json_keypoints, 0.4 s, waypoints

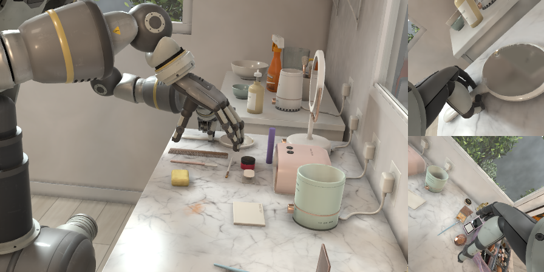R 596 -333 265, 0 0 -100, 100 0 0, 81, tips 13 -10 103, 18 89 104, 3 90 105, -11 90 102, -24 88 86. L 550 371 -2, 2 0 -100, 0 -100 0, 6, tips 15 -26 91, 15 -50 92, 6 -39 52, -8 -37 46, -19 -35 42. Camera 663 -1087 545, -9 94 -34, 99 11 5
{"right": {"points": [596.2, -332.7, 384.7, 545.8, -332.7, 264.8, 646.4, -332.7, 264.7], "thumb": [12.5, -10.4, 103.3], "index": [17.7, 89.0, 104.3], "middle": [3.3, 89.6, 105.3], "ring": [-10.5, 89.9, 102.2], "little": [-23.7, 87.8, 85.8]}, "left": {"points": [547.2, 370.6, 118.2, 549.9, 358.2, -1.9, 549.8, 384.1, -1.8], "thumb": [14.7, -25.7, 90.8], "index": [15.0, -49.9, 92.1], "middle": [5.5, -38.6, 51.5], "ring": [-8.4, -36.7, 46.2], "little": [-18.5, -35.4, 41.9]}}

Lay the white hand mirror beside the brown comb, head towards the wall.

{"right": {"points": [596.0, -332.4, 384.8, 545.6, -332.4, 264.9, 646.2, -332.4, 264.8]}, "left": {"points": [547.4, 371.2, 116.1, 549.9, 358.0, -3.9, 549.9, 385.0, -3.8], "thumb": [14.7, -24.7, 89.8], "index": [15.0, -51.0, 92.1], "middle": [5.5, -38.3, 51.7], "ring": [-8.4, -35.7, 47.2], "little": [-18.5, -35.4, 42.9]}}
